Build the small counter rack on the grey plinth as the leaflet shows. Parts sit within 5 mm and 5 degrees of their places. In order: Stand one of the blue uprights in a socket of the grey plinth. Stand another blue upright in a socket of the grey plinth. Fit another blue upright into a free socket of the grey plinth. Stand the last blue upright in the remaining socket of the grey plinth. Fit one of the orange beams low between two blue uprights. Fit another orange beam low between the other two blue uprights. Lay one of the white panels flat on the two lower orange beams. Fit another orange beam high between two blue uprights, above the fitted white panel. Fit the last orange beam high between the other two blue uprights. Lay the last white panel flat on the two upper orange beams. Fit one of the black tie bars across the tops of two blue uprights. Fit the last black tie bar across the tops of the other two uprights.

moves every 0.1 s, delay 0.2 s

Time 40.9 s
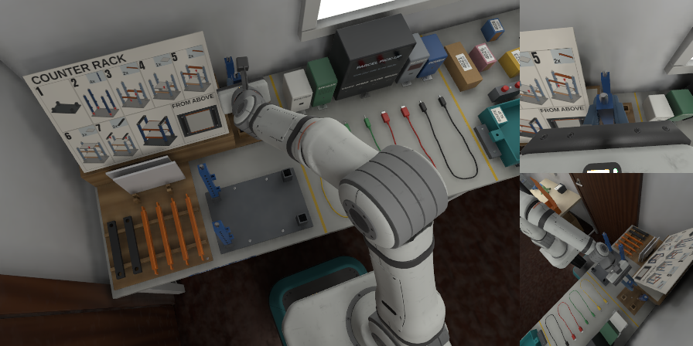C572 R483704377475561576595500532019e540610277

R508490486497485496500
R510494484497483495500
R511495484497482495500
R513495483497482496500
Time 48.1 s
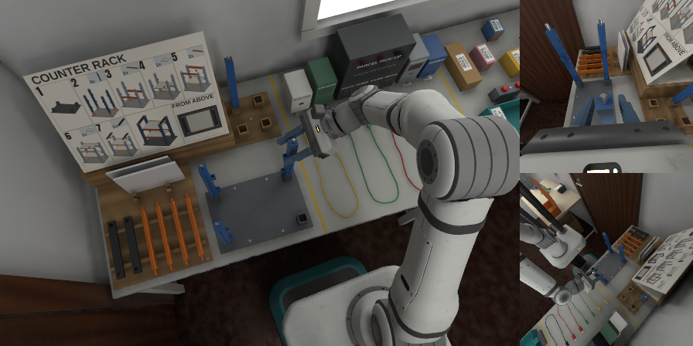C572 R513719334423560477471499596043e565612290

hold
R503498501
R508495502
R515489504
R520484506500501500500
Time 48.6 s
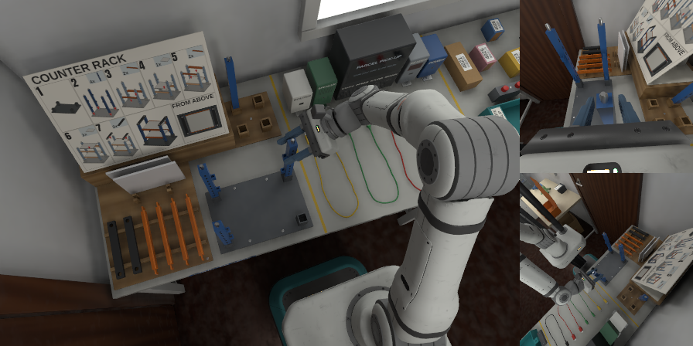C572 R513719334423560477471499596043e565612290

R524480507501503499500
R525479508501505497500
R523481508501509495500
R518485508502513494500
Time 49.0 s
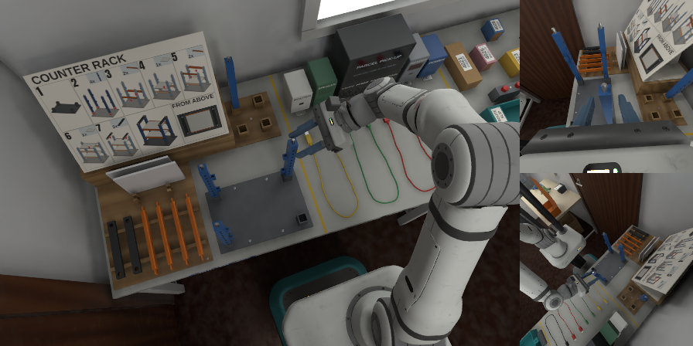C572 R521712337423561479473499596043e569609286

R512488511502515493500
R506490515502516492500
R497493520502516491500
R489494523503516492500
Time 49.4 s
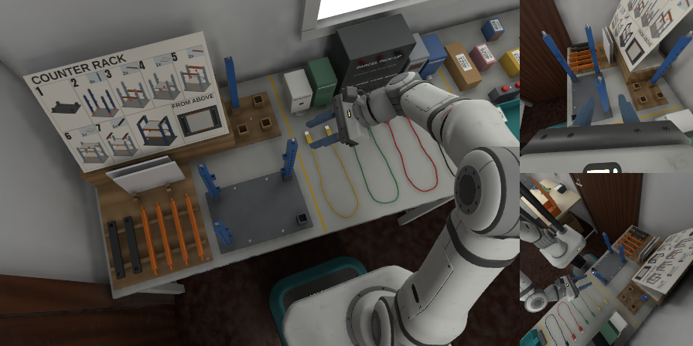C572 R529705341426567494490498599043e572604276

R482495524503517493500
R479497524502518494500
R476498523502518495500
R475498523502518497500
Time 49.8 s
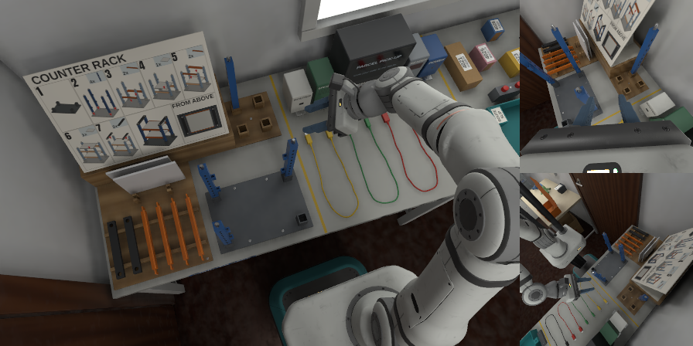C572 R525703350435575513514495599043e568602270

R474497522502518498500
R474498522502518499500
R475498522503518501500
R476499522503518502500
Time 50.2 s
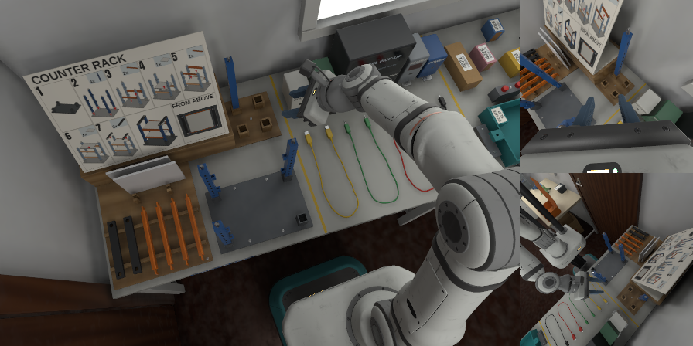C572 R515702360445578531539491592043e563601269

R476500521503518502500
R475502520503518503500
R476505519503518504500
R477507519503518504500
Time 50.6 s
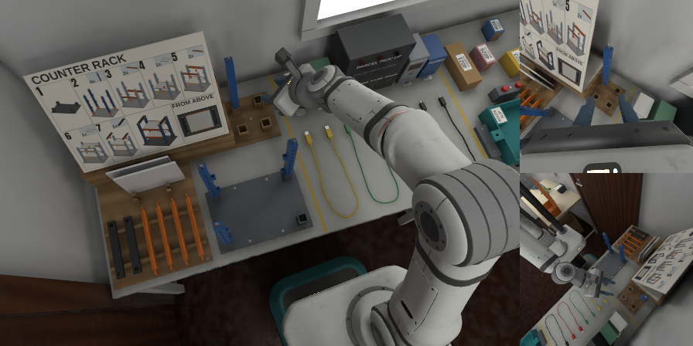C572 R504701369454575547562489577043e557603271

R477509518503517505500
R476508518504517506500
R478508517504517506500
R478507517505516506500
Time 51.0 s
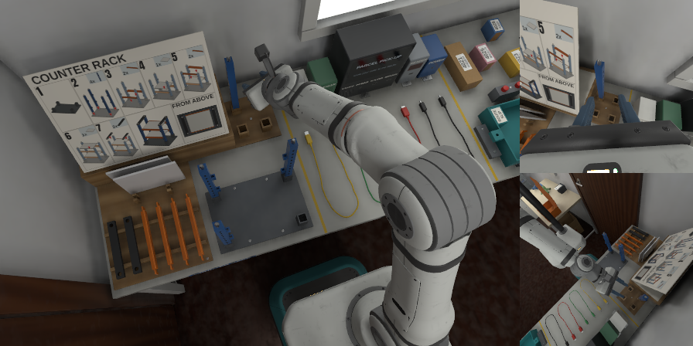C572 R494705377464570561581492558043e549607276

R480506515505514507500
R482505512504512506500
R488503509503508504500
R493502505502505503500
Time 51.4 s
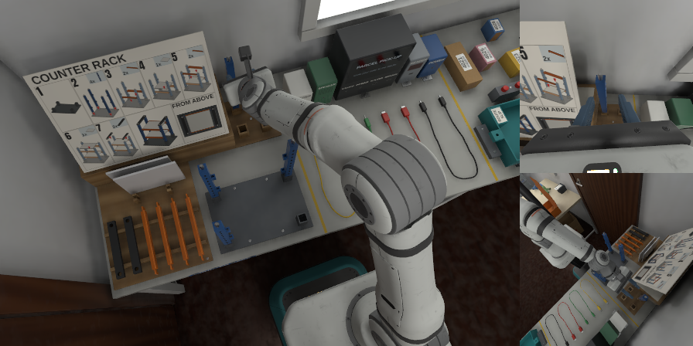C572 R484708384473563573593497537043e540612282

R497501502
R499500500501501500500
hold
R500500500
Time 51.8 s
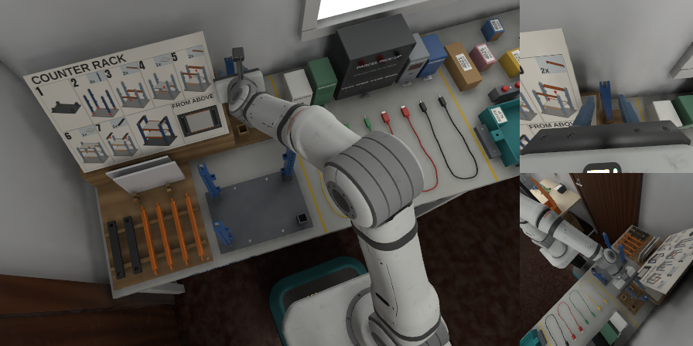C572 R481709386477560577596501529043e536615284

R500500501
R499502503
R498505507
R497510513
